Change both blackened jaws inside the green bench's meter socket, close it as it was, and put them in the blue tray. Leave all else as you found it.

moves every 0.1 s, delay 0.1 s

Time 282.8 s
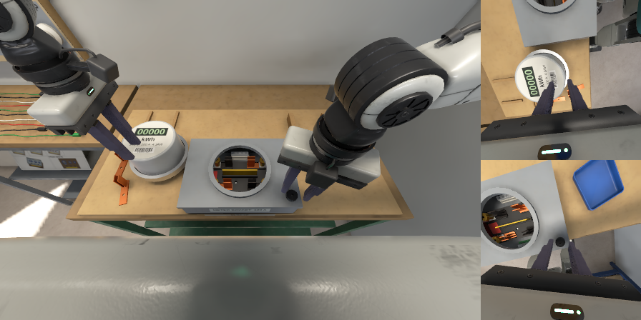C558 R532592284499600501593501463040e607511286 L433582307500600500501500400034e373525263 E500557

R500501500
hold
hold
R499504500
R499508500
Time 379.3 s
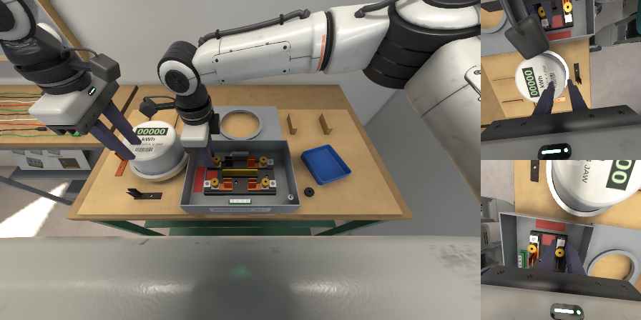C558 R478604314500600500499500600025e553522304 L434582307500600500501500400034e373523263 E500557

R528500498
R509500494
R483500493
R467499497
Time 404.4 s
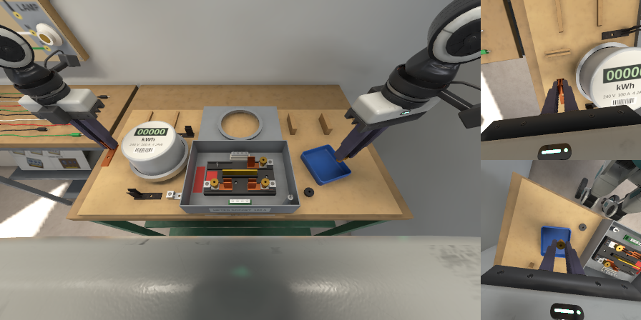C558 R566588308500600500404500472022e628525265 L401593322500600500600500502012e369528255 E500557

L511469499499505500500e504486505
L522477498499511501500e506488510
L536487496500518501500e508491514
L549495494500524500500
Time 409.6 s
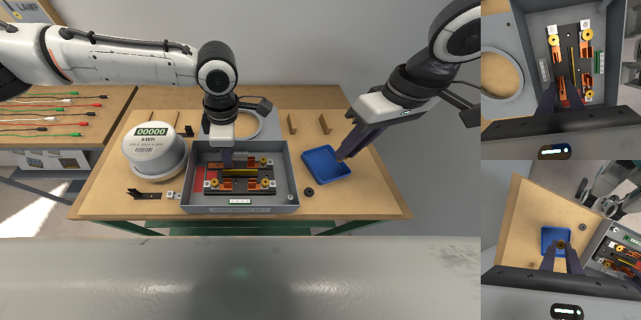C558 R566588308500600500404500472022e628525265 L490600313500600500502500400028e416524299 E500557

L475482486
L463491480e464492483
L455497476e456495477
L452500474e455501473
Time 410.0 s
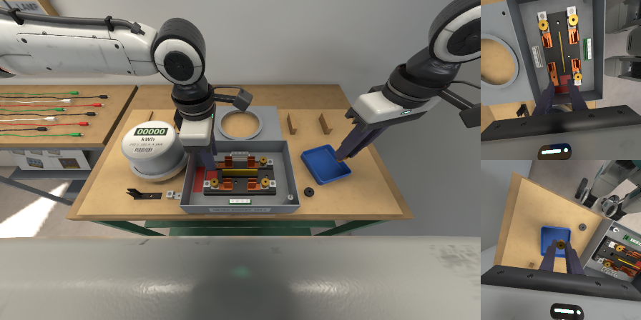C558 R566588308500600500404500472022e628525265 L475595305500600500502500400034e401521291 E500557

L452501474e456503469
L453504474
L457509476
L466518481
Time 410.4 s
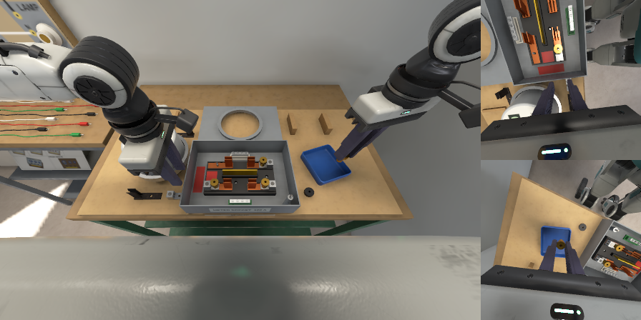C558 R566588308500600500404500472022e628525265 L455597294501600501502501400034e382524276 E500557

L477524487
L488522494
L495517498
L499510499
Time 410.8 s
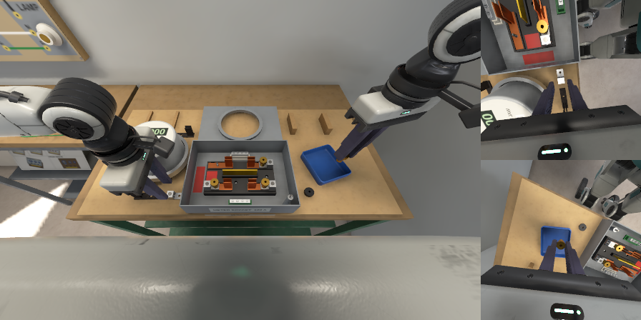C558 R566588308500600500404500472022e628525265 L449606290500600500502500400034e377529270 E500557

L500504500
hold
hold
L499504500
L499510500
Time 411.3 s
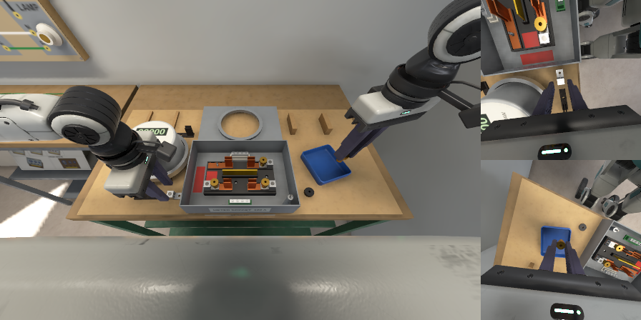C558 R566588308500600500404500472022e628525265 L449608290500600500502500400034e377530270 E500557

L499516500
L499519499
L499515499
L500509500
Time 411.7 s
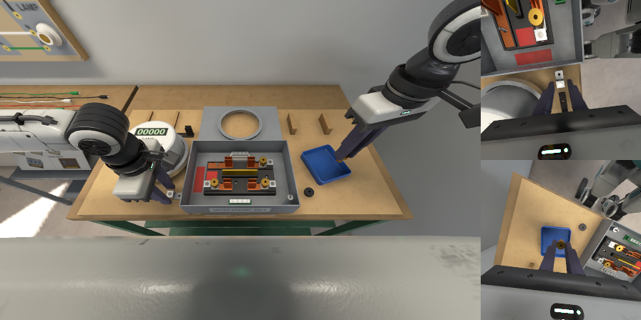C558 R566588308500600500404500472022e628525265 L448615290500600500502500400034e377533271 E500557

Le502497502
L500501500
hold
L500500500500500500466
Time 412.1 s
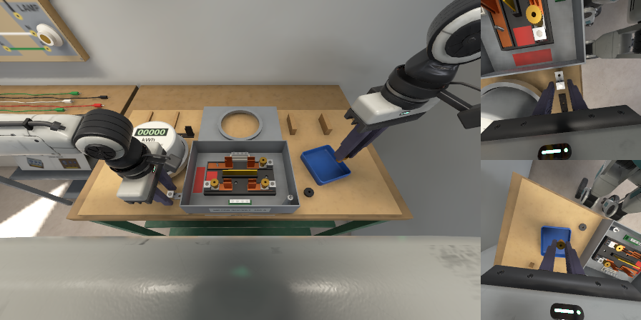C558 R566589308500600500404500472022e628526265 L448616290500600500502500400034e377533271 E500557

L500500500
hold
hold
hold
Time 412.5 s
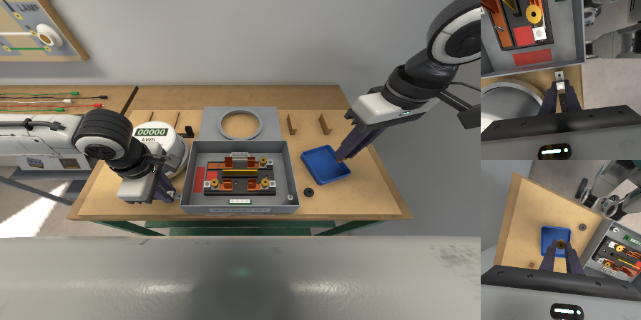C558 R566589308500600500404500472022e628526265 L448616290500600500501500400019e377533271 E500557

hold
L500495500
L500488500
L500478500
L501470501
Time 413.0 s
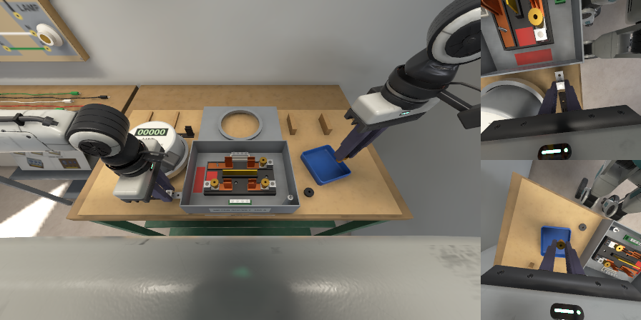C558 R566589308500600500404500472022e628526265 L448611290500600500502500400019e377531270 E500557

L504466504
L510466508
L521473516
L530482524
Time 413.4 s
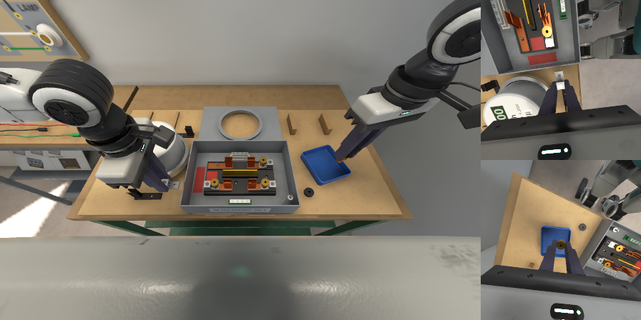C558 R566588308500600500404500472022e628526265 L453597294500600500502500400019e381525275 E500557

L537491530e536489534
L540498533e540492533
L538503532
L534508528
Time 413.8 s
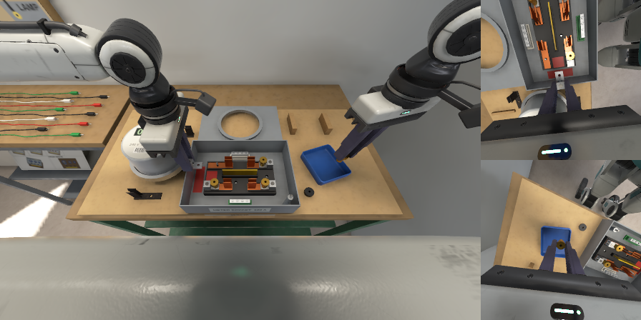C558 R566588308500600500404500472022e628525265 L469595307499600499502499400019e397521289 E500557

L524514519
L513519511
L504516505
L501510502
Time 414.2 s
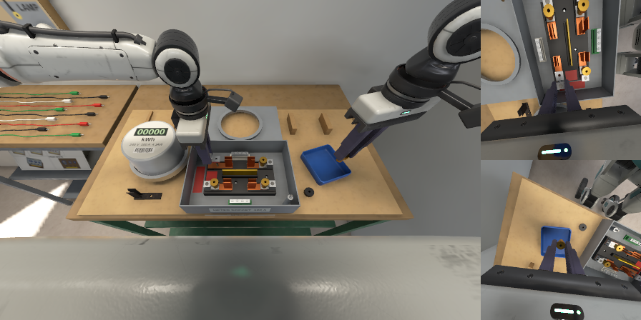C558 R566588308500600500404500472022e628525265 L476602313500600500501500400019e404525294 E500557

L500505500
hold
hold
L500500500
hold
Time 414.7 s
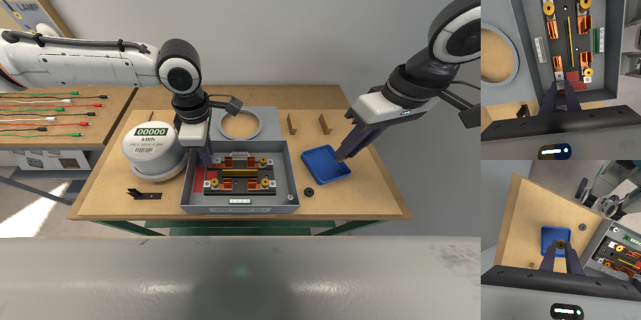C558 R566588308500600500404500472022e628525265 L476603313500600500502500400019e404526294 E500557

hold
L499502500
L498504500
L498507500
L498508500
L499507500
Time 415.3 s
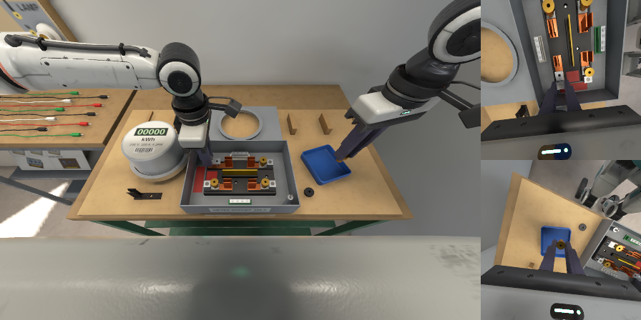C558 R566588308500600500404500472022e628525265 L476605313500600500501500400019e404527294 E500557

L500504500
L500502500
hold
hold
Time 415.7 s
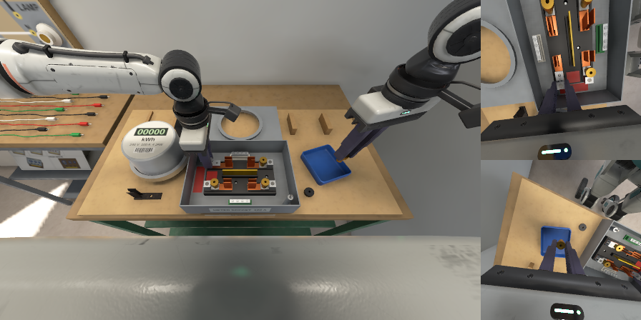C558 R566588308500600500404500472022e628525265 L475607313500600500501500400019e404528294 E500557

hold
L500501500
L500503500
L500504500
L500505500
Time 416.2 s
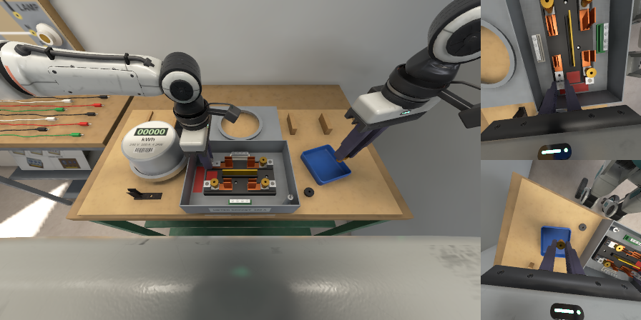C558 R566588308500600500404500472022e628525265 L475608313500600500501500400019e404528294 E500557

L500505500
L500504500500500500515
hold
hold
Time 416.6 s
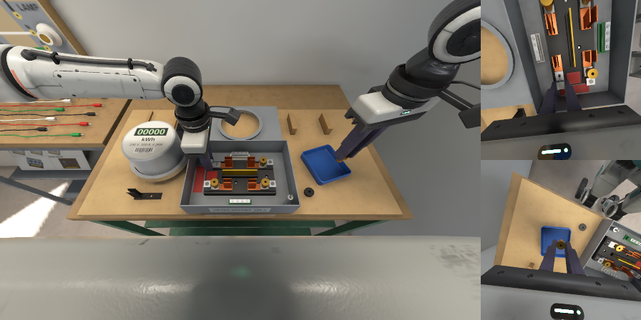C558 R566588308500600500404500472022e628525265 L475609313500600500501500400019e404529294 E500557

hold
hold
hold
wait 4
L500494500
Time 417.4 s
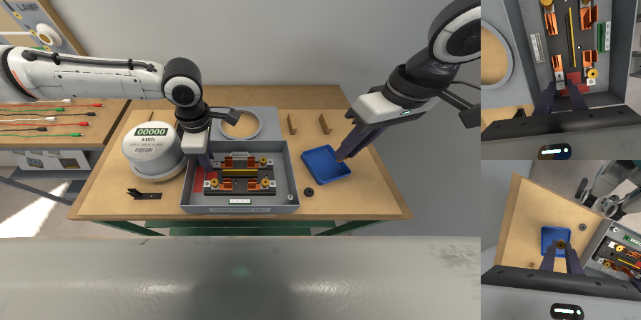C558 R566588308500600500404500472022e628525265 L475609313500600500501500400034e404529294 E500557

L500487500
L499478500e500486498
R499500500500499500500 L497471499e498481496
R492500500500497500500 L489466498
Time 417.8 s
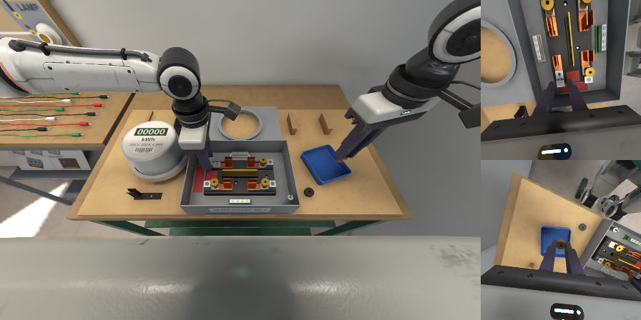C558 R566588308500600500404500471022e628525265 L475600313500600500501500400034e403524293 E500557

R483500501500495500500 L479466497
R468501502500491500500e482491525 L467469495
R456501504500487500500 L458473494
R449501504500484500500 L452481493
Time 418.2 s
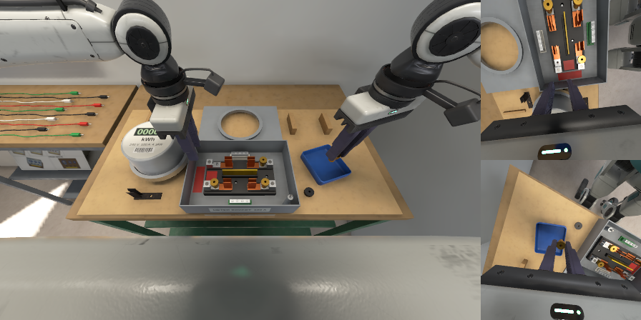C558 R556589308500600500408500461022e621522275 L464588312500600501501501400034e391519284 E500557

R447501504500484501500 L450488493
R446501503500484501500e460494535 L449493493500501501500
R446501504500484501500e457493532 L452495493
R446501504501483500500 L463497494
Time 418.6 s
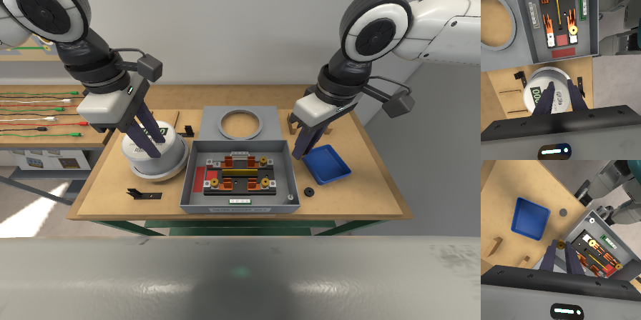C558 R533589310500600499420500440022e603520291 L443583308500600501501501400034e376522268 E500557

R447502504501483501500 L476499497
R447502504500484501500 L488500499
R447502504500484501500e450500518
R447501504501484501500e449499514
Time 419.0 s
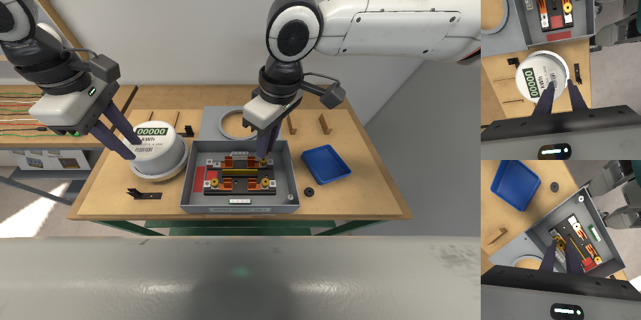C558 R510590311500600499437500422022e581520301 L433582307500600501501501400034e373523263 E500557

R448501504501484501500e450501510
R452504503500485501500e452505507
R458508503500487501500e459508504
R471513503501491501500e472509502
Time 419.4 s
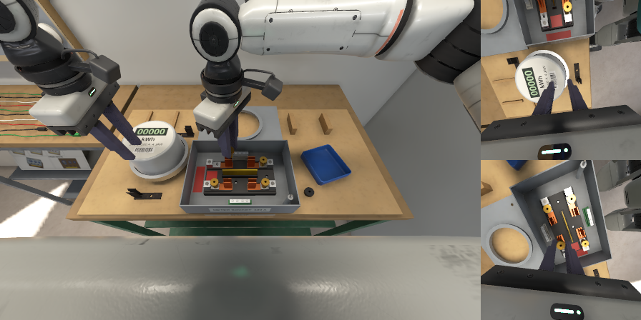C558 R488591312500600499457499410022e560522304 L434583307500600501501501400034e373523263 E500557

R485517502501495501500e485508501
R495514501
R499508501
R501503501
